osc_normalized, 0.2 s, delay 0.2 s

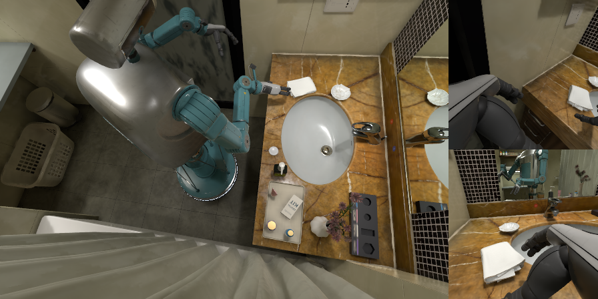R 503 -240 883, 71 0 -70, 10 -99 10, 85, tips 15 -3 124, 21 97 126, 4 97 125. L 456 31 1031, -11 -70 -70, -96 -9 25, 96, tips 15 12 123, 21 -106 124, 4 -106 125. Base. Camera -112 -567 1880, 18 31 -93, 64 -76 -13

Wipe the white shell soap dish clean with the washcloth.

[0.000, 0.000, 0.000, 0.000, 0.000, 0.000, -0.78, 0.000, 0.000, 0.000, 0.000, 0.000, 0.000, 0.000, 0.000, 0.000, 0.000, 0.000, 0.000, 0.000, 0.000, 0.000, -1.00, 0.000, 0.000, 0.000, 0.000, 0.000, 0.000, 0.000, 0.000, 0.000, 0.127, -0.169, 0.008]
